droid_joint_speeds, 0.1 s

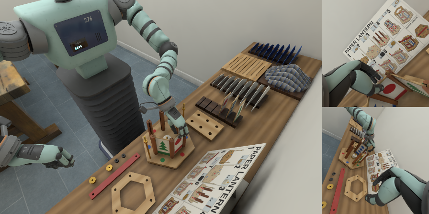R joints 68 92 -72 107 127 -51 -15, 460 -318 291, 0 0 -100, 64 77 0, 16, tips 13 20 104, 13 60 105, 5 36 62. L joints 55 18 -50 82 44 -94 91, 567 25 166, 8 0 -100, -100 -4 -8, 13, tips 13 -27 105, 18 -52 106, 4 -52 105. Torso joints 329. Base. Camera 785 -234 689, -51 44 -74, 70 71 -7

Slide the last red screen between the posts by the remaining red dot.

[0.00, 0.00, 0.00, 0.00, -0.01, 0.00, 0.01, 0.80, 0.000, 0.000, 0.000, 0.000, 0.000, 0.000, 0.000, 0.000, 0.000, 0.05, 0.18, 0.28, 0.30, 0.39, -0.39, -0.06, 0.84, 0.000, 0.000, 0.000, 0.000, 0.000, 0.000, 0.000, 0.000, 0.000, 0.000, 0.000, 0.000, 0.00]
